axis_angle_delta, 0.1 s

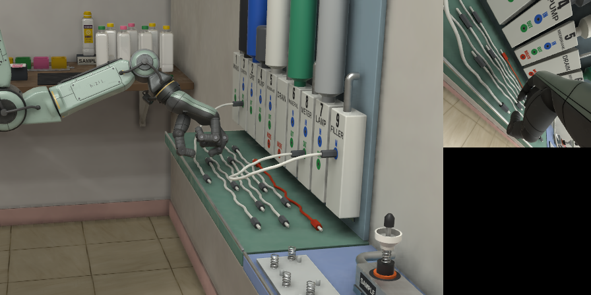R 600 -92 58, -1 -44 -90, 100 -8 3, 16, tips 22 32 129, 23 81 131, 8 53 90, -13 49 80. Camera 163 -1747 552, 27 93 -26, 96 -28 2

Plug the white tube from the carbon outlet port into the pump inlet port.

position: -0.2 -0.3 -1.1; rotation: -0.48 0.37 0.79 4.4; gripper: 1.7; thumb: 0.0 0.0 0.0; index: 0.0 0.0 0.0; middle: 0.0 0.0 0.0; ring: 0.0 0.0 0.0
